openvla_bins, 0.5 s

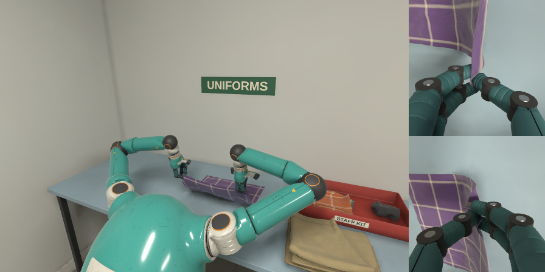R 186 255 1068, 19 79 58, -43 60 -67, 0, tips 0 -4 146, 12 1 146, -12 5 147. L -122 217 1216, 18 79 58, -43 59 -68, 0, tips 0 3 145, 12 -6 147, -12 -3 147. Base. Camera 735, -3 -95 -32

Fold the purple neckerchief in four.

116 144 109 110 125 137 0 128 128 128 128 128 128 128 128 128 116 143 108 110 125 137 0 128 128 128 128 128 128 128 128 128 128 128 128
